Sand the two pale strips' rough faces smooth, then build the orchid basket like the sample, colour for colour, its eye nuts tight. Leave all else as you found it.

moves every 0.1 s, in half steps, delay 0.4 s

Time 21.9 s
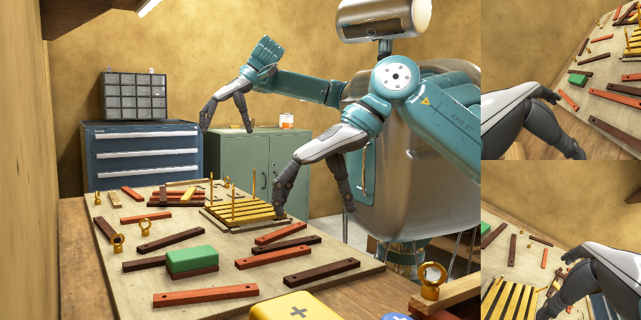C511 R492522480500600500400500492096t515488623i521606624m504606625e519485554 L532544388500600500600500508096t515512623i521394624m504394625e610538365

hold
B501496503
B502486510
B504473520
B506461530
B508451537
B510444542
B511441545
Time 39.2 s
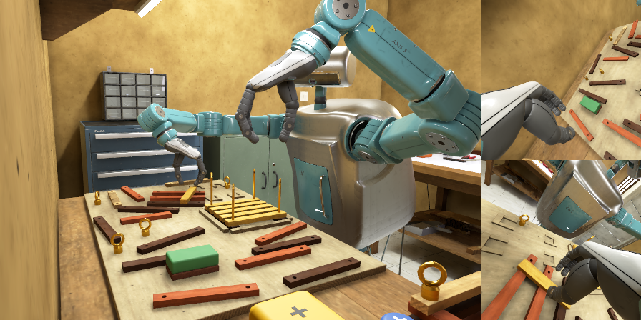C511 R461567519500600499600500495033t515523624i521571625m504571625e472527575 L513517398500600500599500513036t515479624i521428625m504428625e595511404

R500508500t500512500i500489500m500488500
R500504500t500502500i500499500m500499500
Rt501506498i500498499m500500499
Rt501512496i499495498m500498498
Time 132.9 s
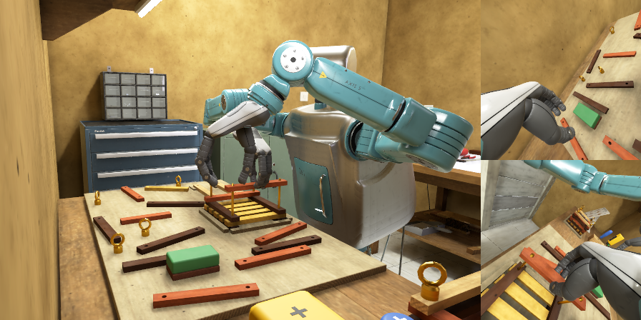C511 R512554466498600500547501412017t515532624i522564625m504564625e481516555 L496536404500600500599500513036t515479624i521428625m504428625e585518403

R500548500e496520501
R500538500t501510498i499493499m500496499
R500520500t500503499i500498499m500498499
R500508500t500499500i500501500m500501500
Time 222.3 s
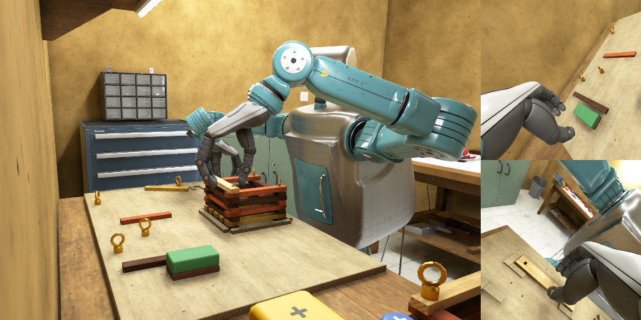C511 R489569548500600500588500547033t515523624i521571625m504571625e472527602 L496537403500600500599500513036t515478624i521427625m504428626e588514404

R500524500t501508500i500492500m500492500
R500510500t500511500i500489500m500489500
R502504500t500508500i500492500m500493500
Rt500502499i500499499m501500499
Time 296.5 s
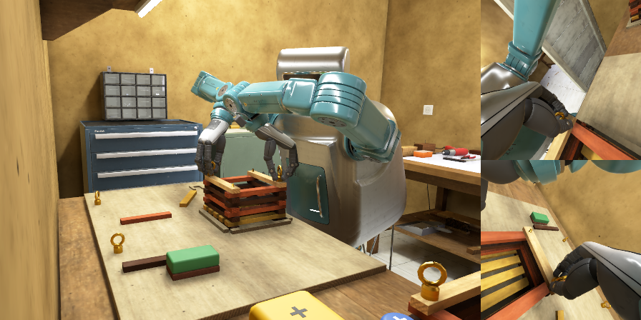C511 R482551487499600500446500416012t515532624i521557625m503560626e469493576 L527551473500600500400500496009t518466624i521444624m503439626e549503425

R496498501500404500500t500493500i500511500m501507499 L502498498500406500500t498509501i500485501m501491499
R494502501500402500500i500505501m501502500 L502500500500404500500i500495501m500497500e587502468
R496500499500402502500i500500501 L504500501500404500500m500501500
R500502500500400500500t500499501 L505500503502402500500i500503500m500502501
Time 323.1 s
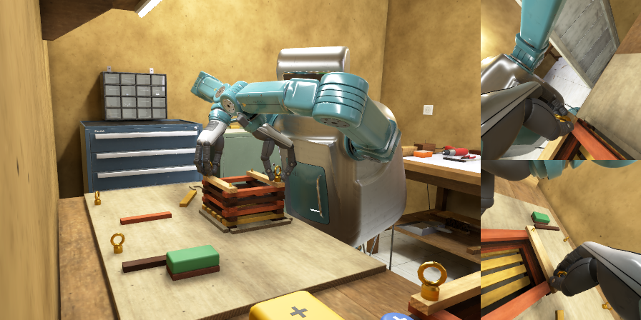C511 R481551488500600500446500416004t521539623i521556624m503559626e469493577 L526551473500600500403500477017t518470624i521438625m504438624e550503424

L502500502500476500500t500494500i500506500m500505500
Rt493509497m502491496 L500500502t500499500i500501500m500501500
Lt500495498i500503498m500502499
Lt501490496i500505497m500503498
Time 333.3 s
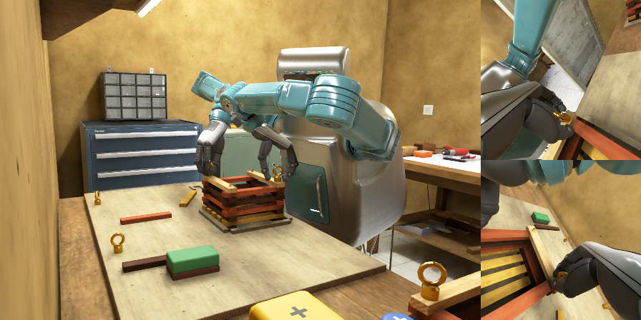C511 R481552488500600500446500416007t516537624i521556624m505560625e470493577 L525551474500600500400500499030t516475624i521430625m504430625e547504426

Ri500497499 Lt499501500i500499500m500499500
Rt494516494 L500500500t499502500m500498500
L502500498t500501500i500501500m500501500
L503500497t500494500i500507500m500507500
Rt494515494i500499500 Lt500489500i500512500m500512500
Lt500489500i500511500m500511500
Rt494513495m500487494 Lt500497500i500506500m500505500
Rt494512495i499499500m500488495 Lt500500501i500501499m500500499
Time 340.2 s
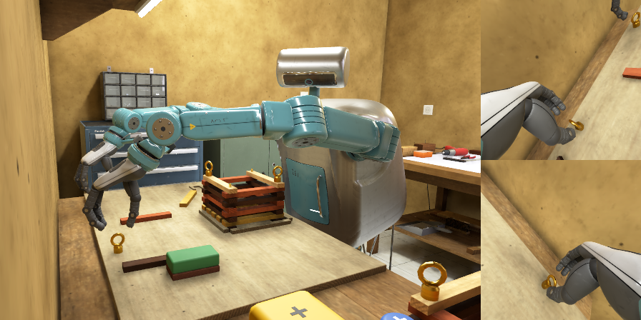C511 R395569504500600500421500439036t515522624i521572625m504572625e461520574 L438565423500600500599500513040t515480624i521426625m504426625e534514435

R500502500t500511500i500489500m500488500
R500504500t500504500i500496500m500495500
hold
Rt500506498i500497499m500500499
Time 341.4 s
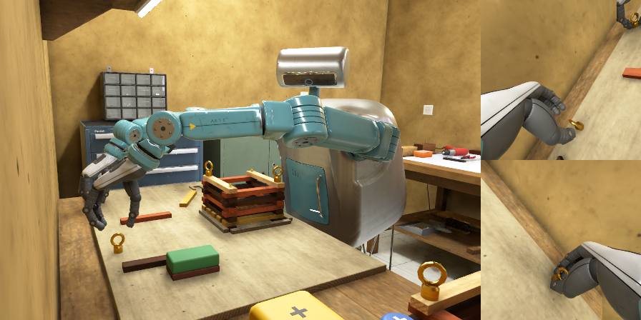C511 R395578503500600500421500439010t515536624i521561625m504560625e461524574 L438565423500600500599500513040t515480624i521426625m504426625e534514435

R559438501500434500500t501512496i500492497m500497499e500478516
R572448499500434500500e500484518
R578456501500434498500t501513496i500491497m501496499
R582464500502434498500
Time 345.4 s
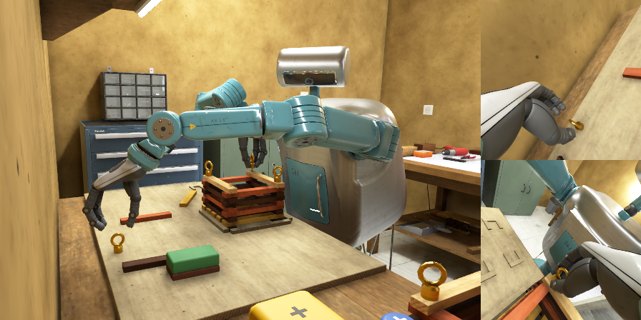C511 R509549503500600504570497571008t516536624i522560625m504558625e474511547 L438565423500600500599500513040t515480624i521426625m504426625e534514435

hold
hold
L500516500
L500534500
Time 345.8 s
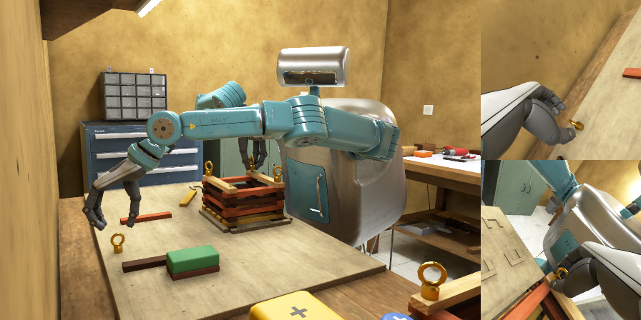C511 R509550503500600504570497571008t516536624i522560625m504558625e474512547 L438565423500600500599500513040t515480624i521426625m504426625e534514435

L502544500
Ri498490497 L502544502
L500540502e496512501
L500536502t500497500i500502500m500502500
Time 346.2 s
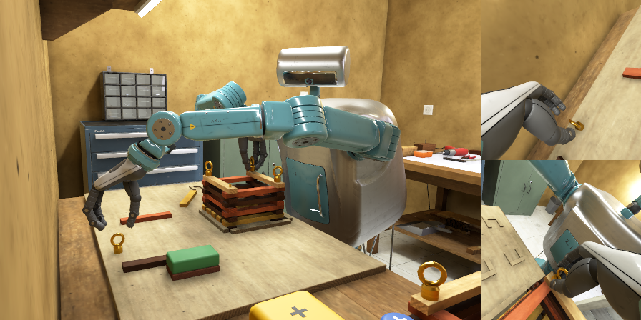C511 R509551503500600504570497571008t516536624i522560625m504558625e474513547 L438566423499600500599500513040t515480624i521426625m504426625e534514435

L500520500t500491500i500508500m500508500
L500510498t500488500i500512500m500511500
L500504500t500489500i500512500m500512500
Lt500497500i500504500m500502500
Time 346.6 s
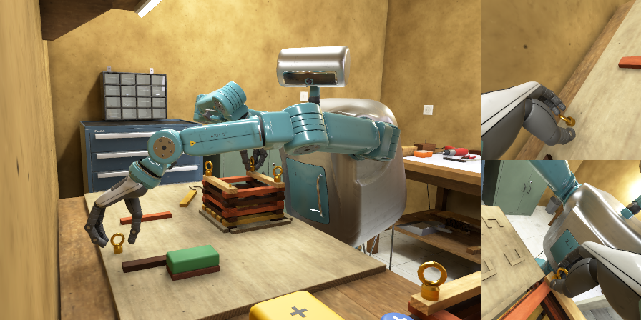C511 R509551504500600504570497571008t516536624i521561625m504558625e474513547 L439575423500600500599500513040t515480624i521426625m504426625e533518434

Lt501496499i500503499m500501500
Lt501490497i500506498m500503499
Lt501486496i499509497m500506498
Lt501491497i499507498m500504499
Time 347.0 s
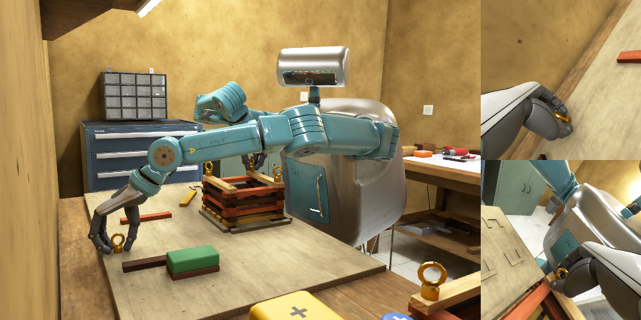C511 R509551504500600504570497571009t516536624i520561625m504558625e474513547 L439578423500600500599500513018t515469624i521437625m504437625e533519434

L500496500t501494498i499506498
L500474500
L504446501498502500500m501501499
Rt501511496 L514418509498504500500
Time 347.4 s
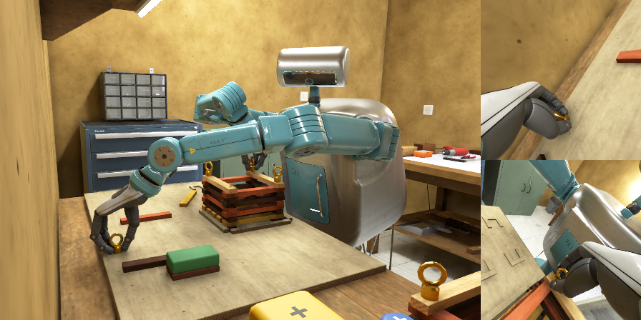C511 R509551504500600504570497571009t516536624i520561625m504558625e474513547 L439578423500600500599500513010t515465623i521440625m504440625e533519434

L531400519500506500500
L552398532502506500500e557418472
L574408543500508498500t501493498e575410474
L590428555500508498500t501492498i500507498m500503499
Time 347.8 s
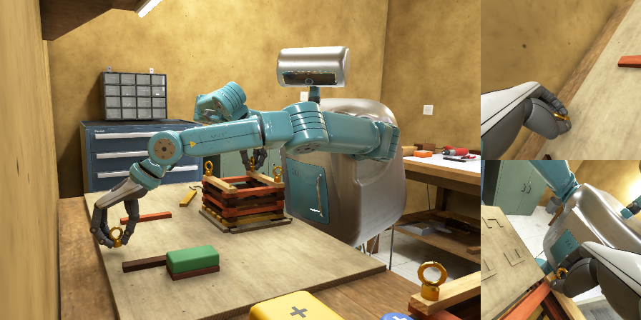C511 R509551504500600504570497571009t516536624i520561625m504558625e474513547 L439573423500600500599500513010t515465623i521440625m504440625e534516434

L601448561502506498500t501490497i500508498
L607464564502506498500e589462466
L610474567500506498500t501489497i499508497m500503499e588486462
L610482569500506498500t502489497m500504499e580500464
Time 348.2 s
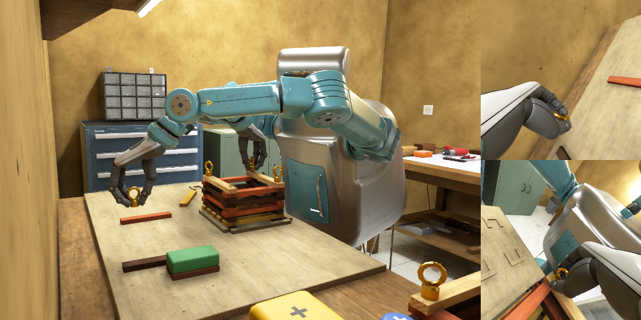C511 R509551504500600504570497571009t516536624i520560625m504558625e474513547 L449553430499600499600501508010t515465623i521440625m504439624e546500429

L610490567e572508469
L601500561502502498500e559518472
L585510551e546520477
L552522532
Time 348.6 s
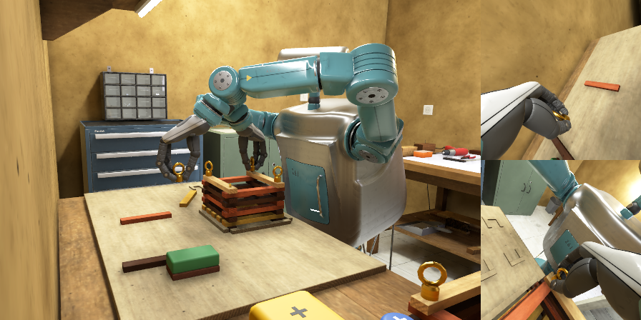C511 R509551504500600504570497571009t516536624i520560625m504558625e474513547 L471544443499600499600501504009t515465623i521441625m504440624e565491422

L525530516
L507524506t501491497i500507498m500502499
Rt500511496 Lt501493498i500505498
hold
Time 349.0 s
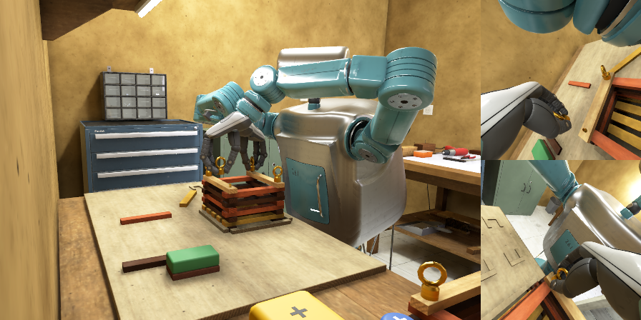C511 R509551504500600504570497571009t516536624i520560625m504558625e474513547 L492543456499600500600501502009t515465624i521441625m504440625e578493416

hold
L504506501496500509500
L505512503494500517500
L505512503497500514500
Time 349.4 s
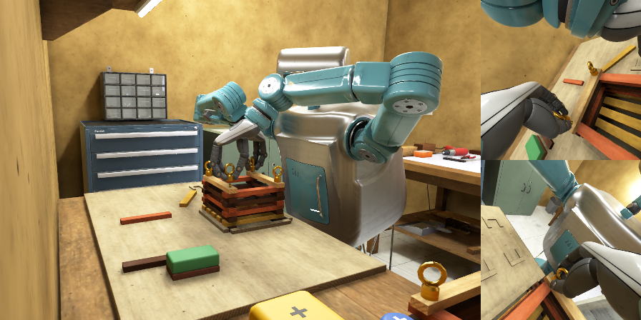C511 R509551504500600504570497571009t515536624i520560625m504558625e474513547 L496547458500600500600500502009t515465624i521441625m504440625e579495415

L502510502499500506500
L500508500
L500508500
L500506500
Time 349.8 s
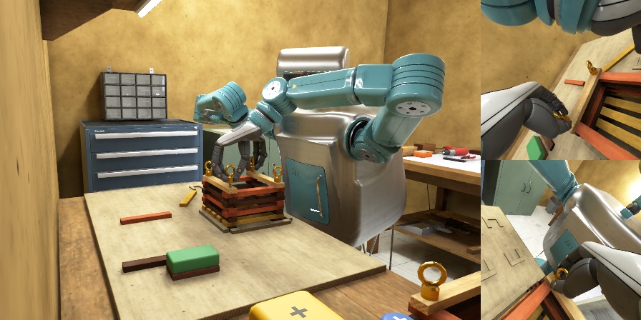C511 R509551504500600504570497571009t515536624i520560625m504558625e474513547 L496549458494600498600506502010t515465624i521441625m504440625e581496414

hold
hold
R498500500500522500500 L502502498500522500500
R497500497500546500500e483492529 L505502497500546500500
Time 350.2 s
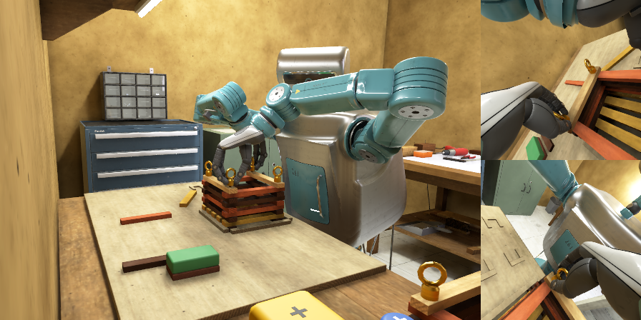C511 R509551504500600504570497571009t515536624i520560625m504558625e474513547 L496551458491600497600509502010t515465624i521441624m504440625e581497414

R496500499500566500500 L505502497500566500500
R496500499500576500500 L505502497500576500500t501492498i499508498m501503499e513548480
R496500499500582500500 L503502495500582500500t501492497i499510497m501505498
R498500502500586500500e472486582 L501502494500584500500t501491497
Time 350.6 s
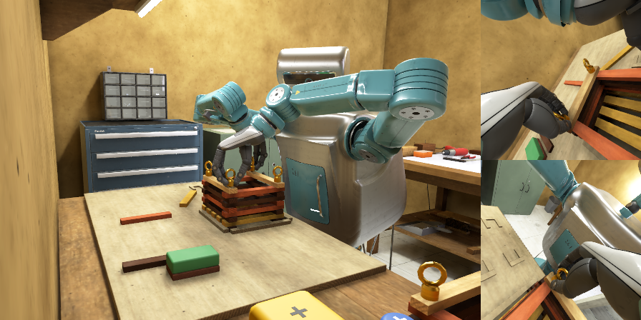C511 R509551504500600504574497567009t515536624i520560625m504559625e473513548 L496551458491600498600509496009t515464624i521440624m504440625e582498413

R498500502498588500500 L501502496500586498500
R498500502500586500500e485474587 L501502496500586498500
R498500502500586500500 L501502496500586498500
R500500502500588500500t502510497i500489496 L501502496500586500500
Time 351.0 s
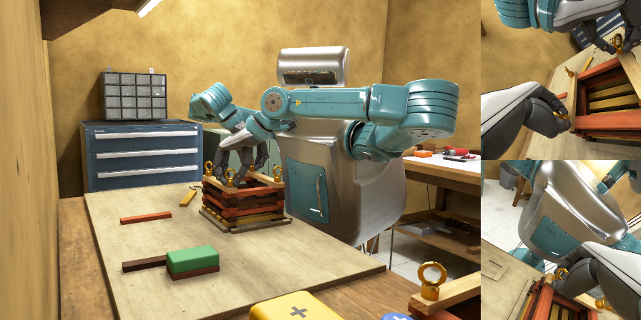C511 R509551504502600504598497522009t514536623i521561625m504559625e467512560 L497551458491600502584509447009t516463623i521439625m504439625e584507409

R500500502498588500500e512448576 L499502496500586500500e416508527
R500500502498586500500 L498502498498586500500
R502498502498586500500e543412555 L500502498498586500500
R502498500500584500500 L500502500498584498500
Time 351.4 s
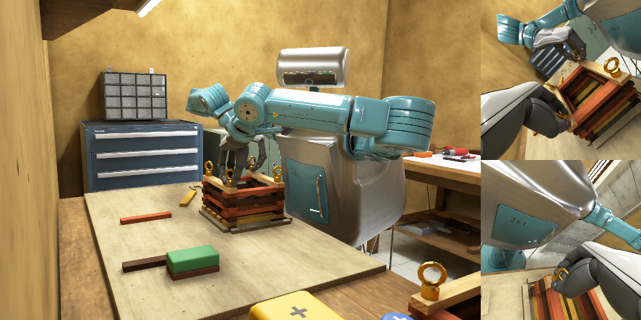C511 R509551504503600502592498461009t514536623i521561625m504559625e464506577 L497551457494600507538509408009t516463623i521440625m504439625e573513410

R502498500500576500500e566404517 L502500500498574498500e432494547
R502498498498562500500t502509498i499492497m500496498e554432504 L502500502498560500500t500493498i500507498m500504498
R502498498498538500500t501503499i500497499m500499499 L502500502498536502500t500496499i500502499m500501499
R502496500500512500500t500501500i500501500m500501500e500500500 L500498502498512500500t500499500i500497501m500499501
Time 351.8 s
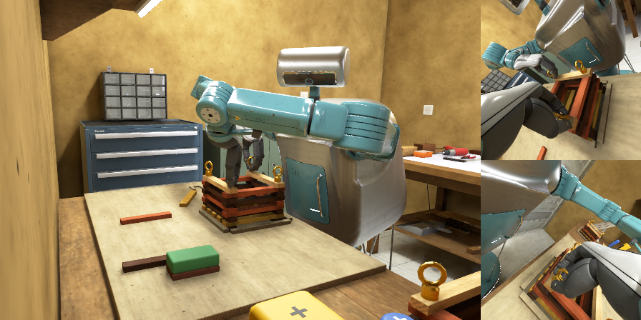C511 R510551505504600499552497414009t514536624i522560625m504559625e469493591 L496551457499600510477509403009t515463623i521440625m504439625e555515417

R500496502500478500500t500500499i500502500m500502500 L500498500500480500500t500500499i500496501m500498501e517492489
R497498503500450500500t501499499i500503500m500502500 L500500500500450500500t500501499i500496500m500498500
R495500503500430500500t501498500i500502500m500502500 L501500496500428500500t500501499i500496500m500497499
R496500501500418500500t500495500i500504500m500506500 L503498497500416500500t500505500i500494500m500495499e583496451
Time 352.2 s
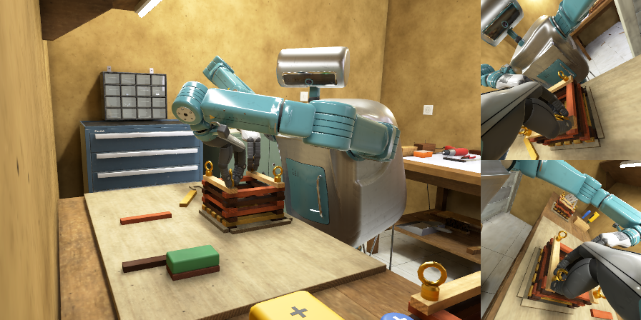C511 R510551504503600497511497401009t514534624i522559625m504558625e479478592 L497551457503600509438509422009t516465624i521444624m504440624e544515424

R496500499500408500500t500490501i499510500m501512500 L504498499500408500500t500510501i500491501m500491500
R496498499500404500500i499510500m501510500 L506498499500404500500m500492500e601490459
R497500497500402500500t501494500i500505500m500504500 L504498501500402502500t500506501m500496501
R499500496500400500500t501497500i500499500e500542408 L503496503500400502500i500498500
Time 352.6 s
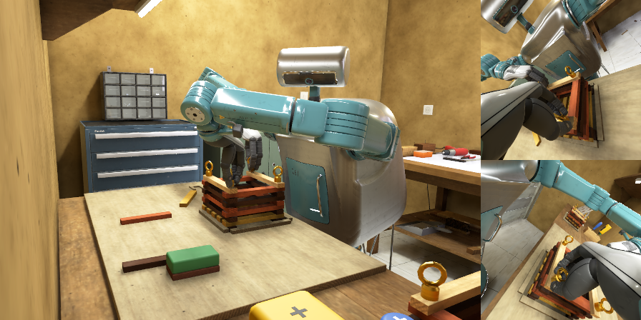C511 R510550505504600499539498408015t514533624i522563625m504562625e469491592 L497551457501600509464509407014t516467623i521438625m504437625e552514419

R499502496500402500500i500498500 L503498505502404500500
R501500496500408502500e521516406 L503498505502408502500t500501500e566464500
R501502496500412502500 L503498507502412502500e551448509
R503502497502416502500e534496421 L501498506502418500500
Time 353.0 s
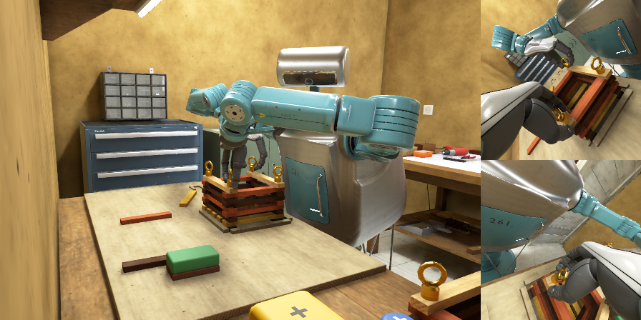C511 R509550505504600501589497454034t514524624i521573625m504572625e463509580 L497550457495600507531508405032t515476624i521430625m504428625e572512411

R502502498500422502500t500503500i500498500m500497500 L499500506502422498500t500497500i500503500m500503500
R504502501495428503500t500508500i500492500m500492500e530492449 L493500505502426490500t500491500i500508500m500509500e474468517
R503502503491438504500t500512500i500489500m500488500 L491500504501436484500t500488500i500512500m500513500e453478516
R502500502493462503500t500511500i500489500m500489500 L492500500503460486500t500494500i500506500m500506500e464486513
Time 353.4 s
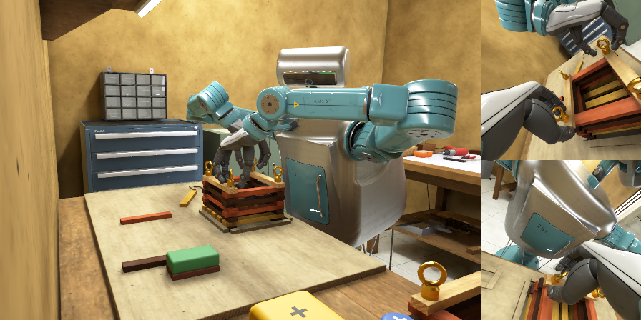C511 R509550504503600503598496520034t515522624i521571625m504571625e466514561 L498550457491600502584508446034t515477624i521429625m504428626e585505410

Rt500503499i500498499m500499499 L496500499501484494500t500498499i500502499m500500499e487492505
Rt501508497i500496498m500499499 Lt500495498i500503498m500500498
Rt501513495i499493497m500498498 L502500500t501490496i499507497m500502498
Rt501513496
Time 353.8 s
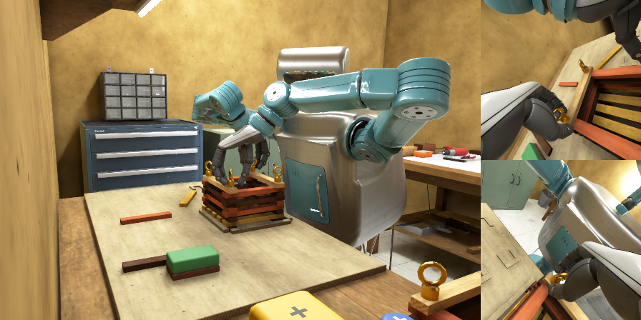C511 R510550504501600501574499567020t515529624i521564625m504564625e472512549 L497550458497600499600503495019t515470624i521436626m504436626e581497414

Lt500496499i500506499
R500500500500512500500i500493498 L502498498500512500500
R500500498500534500500 L504498499500534500500
R500500498500556500500m501497500 L505500497500556500500t500495499i499506498m500502500
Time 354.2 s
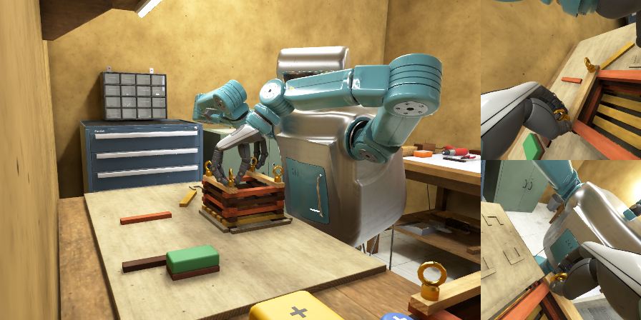C511 R510550504500600500570500571011t515533624i521560624m504560624e473512548 L496550458500600500600500502012t516465623i521438625m504438624e579496415

R498500500500572500500i499492498e473490556 L505500495500572500500t500494498i499506497m501503499
R498500502500582500500 L503500495500582500500t500493498i499507498m501504499
R500500502500584500500 L501500496500586500500t500493498i499508498
R500500502500586500500e479484577 L499500496500586500500
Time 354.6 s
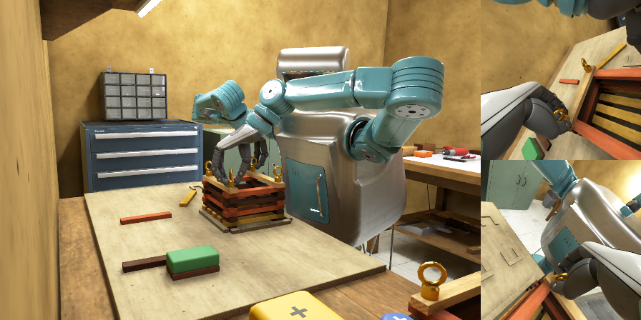C511 R509550504500600500577500563010t515534623i521560625m504559624e471513550 L497550458500600500600500491011t516464623i522439625m504438624e581498414

R500500502500586500500t504511497m500496498 L499500496500586500500
R502500502498584502500 L499500496500586500500e443516510
R502500502498584500500e500464576 L498500498500586500500i500508497
R502500502500586500500 L498500498500584502500
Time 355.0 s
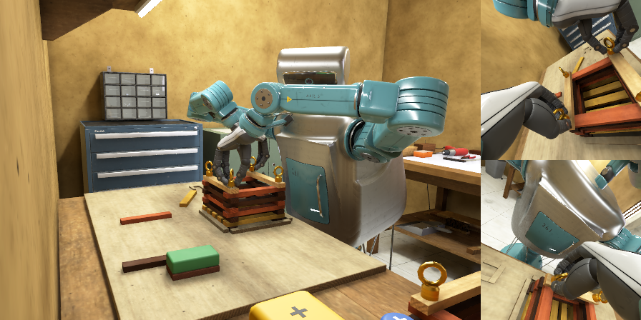C511 R509550504500600500599500512010t513535623i521560625m504560625e466511564 L497550457500600500579500439010t516463623i521439625m504439625e580506410

R502500502500586500500e523434562 L497500497500584502500
R502498502498584500500 L497500497498586500500t498497499i499504499m500502499
R503498503498584502500 L498500500498586500500t498496498
R502500500500578500500 L498500502500578500500t498497499e436500541
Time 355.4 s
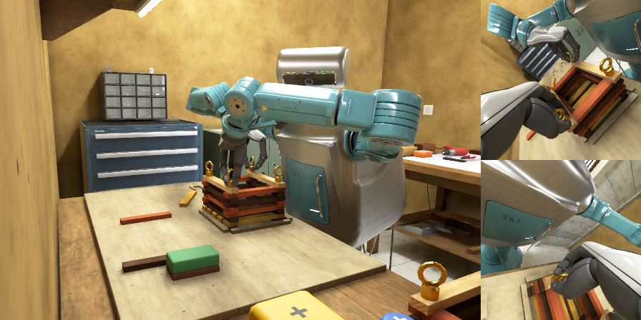C511 R510550504499600500588500452010t514534624i521560625m504559625e464505580 L497550457500600500529500404009t517463623i521439625m504439625e568511412

R502500498500566500500m500494497e551430503 L500500502500566500500t498495498i500505498
R502498498500546500500t501505499i500497499m500497499e528466496 L501498504498546502500t499497499i500502499m500501500
R500498498500522500500t500501500i500501500m501500500e507492495 L500498502498522502500t500499500i500499500m500499500
R500496500500492502500t500499500m500501500e479526502 L500496500498492500500t500499500i500498501
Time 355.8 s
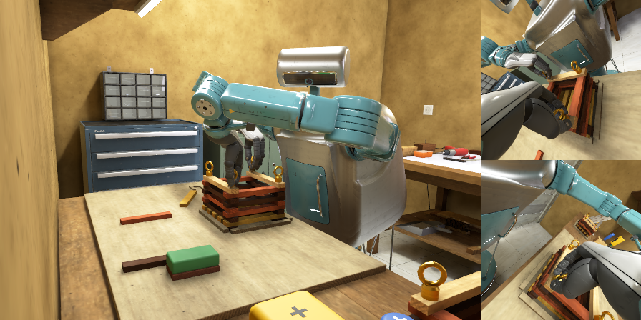C511 R510550505500600500543500410010t515535624i521560625m504561625e471489590 L497551457500600500468500405010t516464623i521439625m504439624e552513419

R499498504500462502500t500499499i500502500m500502500e456558505 L500498498498462500500t500501500i500498501m500498500
R495500503500438500500t500499500i500502500m500502500 L500500498500436500500t500501500i500497500m500497500
R495502503500422500500t500497500i500503500m500503500 L501500496500420500500t500502500i500497500m500497500
R496502501500412500500t500491501i500509500m500508500 L503500497500412500500t499508500i500492499m500493500e577492458
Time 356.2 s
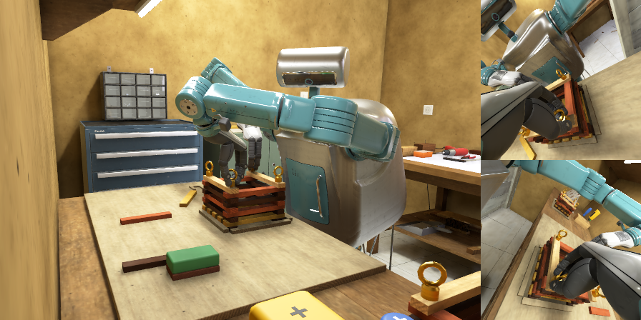C511 R511550504500600500510500401011t515534624i521560625m504561625e477480591 L497550457500600501437500422012t517466623i521439625m504439624e545513424

R496502499502406500500t500491500i500509500 L504500499500406500500t499509501i500493500m500493501
R497500497502402500500t500493500i500506500e483560431 L504500501500404500500t499508500
R498500498500400500500t500496500 L504500501502402500500t499504500
R498500498500400500500 L505498503502402502500t500502500
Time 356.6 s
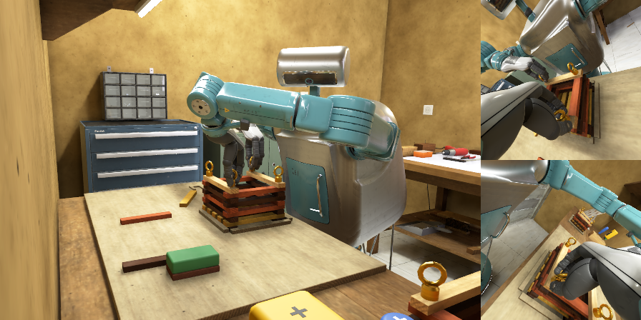C511 R510550505499600500548500412016t515532624i521563625m504564625e467495590 L497550457500600500473500404016t517467624i521436625m504436625e554513418

R499502496500402500500e516524407 L505500505502402500500e569470495
R501502496500404500500 L503500507502404500500
R502502498500406502500e530500419 L501500506502406500500t500501500
R502502498500412502500t500504500i500497500m500496500 L499500506502410500500t500497500i500503500m500504500
